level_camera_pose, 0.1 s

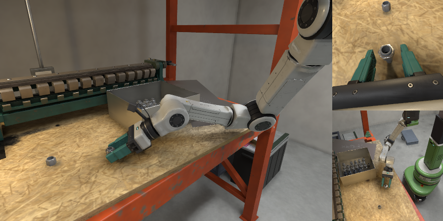R -164 359 544, -85 51 -12, -14 0 99, 50. Camera 393, 0 38 93, 100 0 0
R459590386415551488486500599050

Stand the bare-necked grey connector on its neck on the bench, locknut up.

R460589386415552488486500599050
